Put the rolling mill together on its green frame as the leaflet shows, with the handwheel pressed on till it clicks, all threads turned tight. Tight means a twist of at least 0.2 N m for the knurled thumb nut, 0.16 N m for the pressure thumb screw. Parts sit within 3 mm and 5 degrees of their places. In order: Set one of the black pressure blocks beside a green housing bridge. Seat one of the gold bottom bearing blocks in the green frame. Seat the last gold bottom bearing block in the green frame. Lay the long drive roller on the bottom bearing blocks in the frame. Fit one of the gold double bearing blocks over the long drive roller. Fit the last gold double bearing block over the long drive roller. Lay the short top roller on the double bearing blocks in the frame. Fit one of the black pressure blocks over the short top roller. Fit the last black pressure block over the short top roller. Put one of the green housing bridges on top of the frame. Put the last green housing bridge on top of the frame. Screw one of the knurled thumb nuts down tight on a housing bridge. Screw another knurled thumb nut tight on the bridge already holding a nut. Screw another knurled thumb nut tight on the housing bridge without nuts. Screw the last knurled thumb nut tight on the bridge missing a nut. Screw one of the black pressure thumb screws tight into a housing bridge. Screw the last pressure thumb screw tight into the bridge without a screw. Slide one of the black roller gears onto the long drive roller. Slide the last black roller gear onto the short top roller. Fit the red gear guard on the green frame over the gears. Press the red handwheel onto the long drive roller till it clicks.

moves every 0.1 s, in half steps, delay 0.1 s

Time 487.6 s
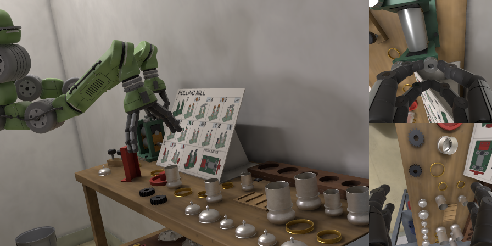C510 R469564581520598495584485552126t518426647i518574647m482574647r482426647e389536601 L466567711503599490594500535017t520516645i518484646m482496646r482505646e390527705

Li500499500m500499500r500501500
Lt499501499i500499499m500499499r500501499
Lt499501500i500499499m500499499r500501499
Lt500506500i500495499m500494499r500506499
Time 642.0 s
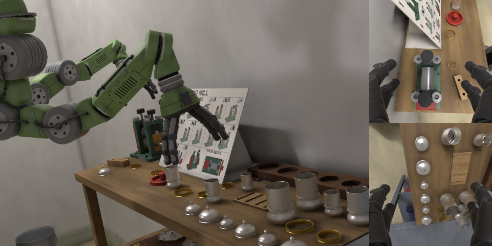C510 R500564524520598494584486552126t518426647i518574647m482574647r482426647e421538544 L450546719532580450414502449112t518564647i518436647m482437647r482564646e386509689

B495435499
B495434499
B495433499
B495432500
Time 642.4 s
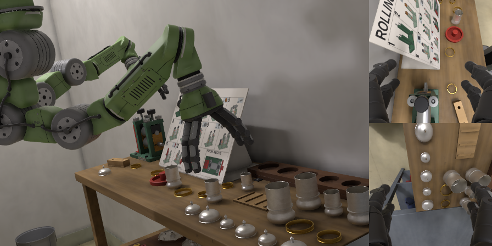C510 R512564499520598495585485551126t518426647i518574647m482574647r482426647e433538519 L463546694532580450414502449112t518564647i518436647m482437647r482564646e398509664

B495433500
B495435500
B495436499
B495439499
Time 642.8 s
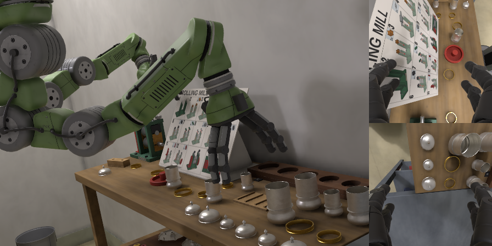C510 R525564472520598495585485551126t518426647i518574647m482574647r482426647e446538493 L476546668532580450414502449112t518564647i518436647m482437647r482564646e411509638

B496443499
B496448500
B496452500
B497458500
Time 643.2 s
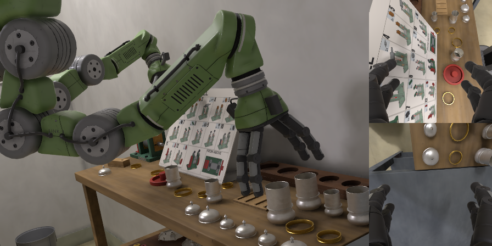C510 R536564449520598495585485551126t518426647i518574647m482574647r482426647e457538470 L488546645531581450414502449112t518564647i518436647m482437647r482564646e422509616

B498464500
B498470500
B498476500
B498483500
